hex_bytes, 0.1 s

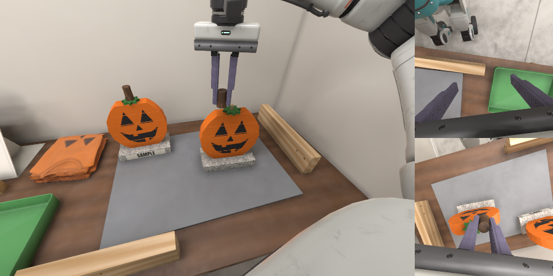R 39 197 389, 0 100 -2, -99 0 17, 24. L -365 235 40, 0 100 0, -87 0 -50, 128. Base. Head -30 41. Camera 494, 0 65 76, 100 0 0

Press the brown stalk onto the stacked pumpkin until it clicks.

74978C7D0800800800FFF800800800800800800000800800800800800
